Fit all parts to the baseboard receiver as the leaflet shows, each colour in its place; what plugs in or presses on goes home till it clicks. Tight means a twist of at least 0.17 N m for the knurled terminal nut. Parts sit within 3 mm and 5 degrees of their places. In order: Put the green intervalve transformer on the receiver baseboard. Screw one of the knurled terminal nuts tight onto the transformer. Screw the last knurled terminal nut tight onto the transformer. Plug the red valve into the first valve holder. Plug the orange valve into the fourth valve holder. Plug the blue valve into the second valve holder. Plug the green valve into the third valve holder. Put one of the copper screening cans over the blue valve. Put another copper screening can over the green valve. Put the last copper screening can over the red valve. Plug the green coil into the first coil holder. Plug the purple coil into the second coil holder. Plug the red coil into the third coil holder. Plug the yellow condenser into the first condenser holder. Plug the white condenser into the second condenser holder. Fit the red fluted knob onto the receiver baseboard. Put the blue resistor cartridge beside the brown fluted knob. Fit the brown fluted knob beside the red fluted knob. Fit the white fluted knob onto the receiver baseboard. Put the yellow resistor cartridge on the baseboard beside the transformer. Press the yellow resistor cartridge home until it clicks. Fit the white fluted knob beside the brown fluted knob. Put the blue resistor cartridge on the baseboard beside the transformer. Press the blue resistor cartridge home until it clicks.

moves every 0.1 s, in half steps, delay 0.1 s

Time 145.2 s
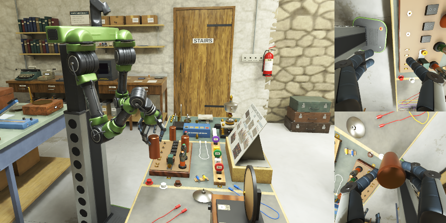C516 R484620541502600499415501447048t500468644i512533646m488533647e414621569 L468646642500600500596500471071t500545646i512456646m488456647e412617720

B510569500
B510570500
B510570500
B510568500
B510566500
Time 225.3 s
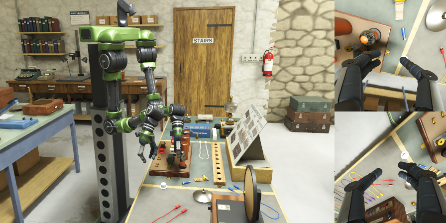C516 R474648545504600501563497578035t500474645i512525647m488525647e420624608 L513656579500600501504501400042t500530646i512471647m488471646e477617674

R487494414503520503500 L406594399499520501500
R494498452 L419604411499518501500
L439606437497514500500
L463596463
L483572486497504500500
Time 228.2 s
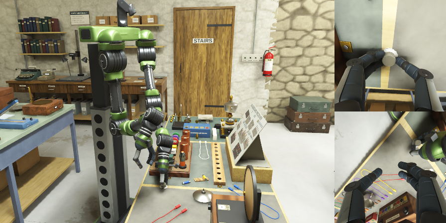C516 R472646528502600501573498568035t500474645i512525647m488525647e430624598 L493693557500600500488500401020t500518643i512480646m488480645e475605653

L499480501t500475488i500523491m500522491
L497462503500502500500
L499436504500508500500
L499420504500512500500
L500426503500512500500
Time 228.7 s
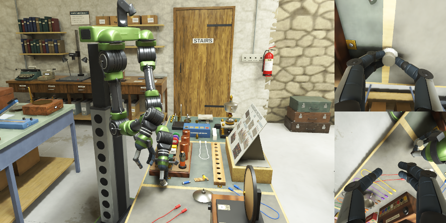C516 R472647528502600501573498568035t500474645i512525647m488525647e430624598 L492687557500600500485500401019t500517643i512481646m488481645e475607655

L500448503
L500472503
hold
hold
hold
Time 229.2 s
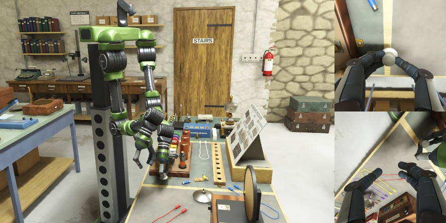C516 R472647528502600501573498568035t500474645i512525647m488525647e430624598 L493679557500600500481500402019t500517643i512481646m488481645e474609657

L513476513500498500500
L533456524500496500500
L564436544500490500500
L588430562500482500500
L611430576500476500500
R503500506t500496500i500504500m500504500 L621434583500472500500
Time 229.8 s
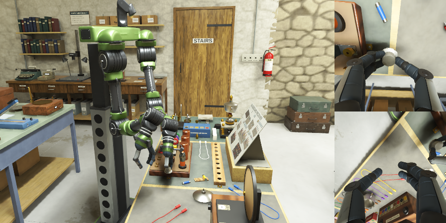C516 R472647528502600501573497568035t500474645i512525647m488525647e430624598 L501670563500600500486500401019t500517643i512481646m488481645e476611662

R524506518499494501500t500487500i500513500m500513500 L625438584500470500500
R552516535497488500500t500488500m500512500 L626442586501468499500
R587532558499472501500 L626444586501468499500
R612546574500460500500 L628446587501468499500
R629554583500446500500 L628448587500468500500
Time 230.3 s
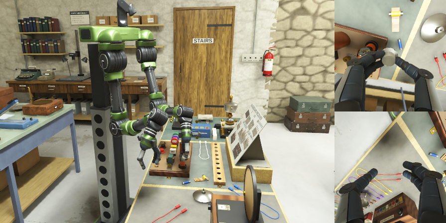C516 R479649532502600500569499572057t500462645i512537647m488536647e430624599 L527658579500600500507500400019t500517643i512481646m488481645e483614671

R635560588500436500500 L631450587500470500500
R636562587500430500500 L631454587501470499500t500476489i500523490
R636564590500426500500 L631454587501470499500
R636564590501424499500 L629458588501470499500
R636566590500422497500 L629458588501470499500
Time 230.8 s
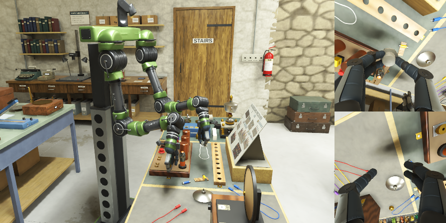C516 R506661549500600500532500595060t500461645i512538647m488538647e435624600 L554648597500600500529500404019t500517643i512481645m488481645e492613675

R636568587500426497500 L628464587500470500500
R635570586500428497500 L622468581500472500500
R631570584499436499500 L602480570500478500500
R623572580500444497500 L578492555501482499500
R601566566500462497500 L545498534
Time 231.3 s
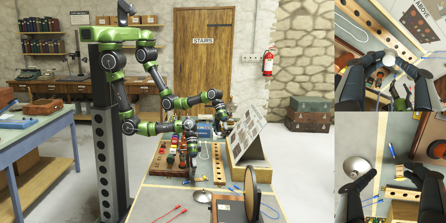C516 R532674565499600500485500599060t500461645i512538647m488538647e446622600 L578641612499600500546500411019t500517643i512481645m488481645e504609678

R575556549500476497500 L520500517
R543536528
L499498501
R504504504
hold
